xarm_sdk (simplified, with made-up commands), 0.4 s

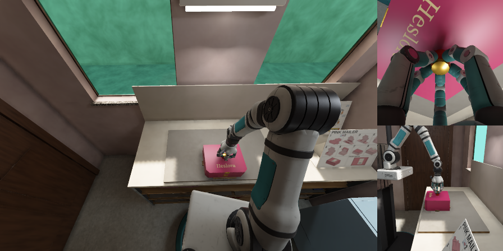R 468 38 143, 0 0 -100, 100 -5 0, 24, tips 0 -20 146, 19 -8 146, 12 16 147, -12 16 146, -19 -5 146. Base. Camera 19 201 921, 64 13 -76, 20 -98 0
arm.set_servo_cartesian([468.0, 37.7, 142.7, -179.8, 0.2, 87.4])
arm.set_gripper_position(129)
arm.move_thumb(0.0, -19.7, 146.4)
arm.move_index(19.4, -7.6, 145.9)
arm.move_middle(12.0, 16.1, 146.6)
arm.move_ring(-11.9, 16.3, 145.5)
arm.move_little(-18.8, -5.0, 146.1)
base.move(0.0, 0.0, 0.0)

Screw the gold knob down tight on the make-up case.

arm.set_servo_cartesian([468.5, 39.1, 144.9, -179.9, 0.2, 55.1])
arm.set_gripper_position(49)
arm.move_thumb(0.0, -0.8, 135.6)
arm.move_index(-3.6, 4.2, 129.9)
arm.move_middle(-4.1, -5.9, 129.6)
arm.move_ring(3.6, -2.2, 130.5)
arm.move_little(7.1, -1.9, 129.1)
base.move(0.0, -0.2, 0.0)
